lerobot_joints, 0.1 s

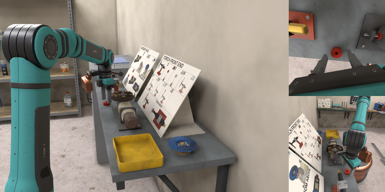R joints -70 8 99 0 73 -135, 290 622 34, 0 0 -100, 42 -91 0, 60. Camera 316 -582 445, 14 94 -31, 99 -15 0
{"j1.pos": -69.8, "j2.pos": 7.5, "j3.pos": 99.0, "j4.pos": -0.1, "j5.pos": 73.5, "j6.pos": -135.3, "grip.pos": 55}

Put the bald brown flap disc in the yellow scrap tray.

{"j1.pos": -69.7, "j2.pos": 5.2, "j3.pos": 97.2, "j4.pos": -0.2, "j5.pos": 77.7, "j6.pos": -115.5, "grip.pos": 55}
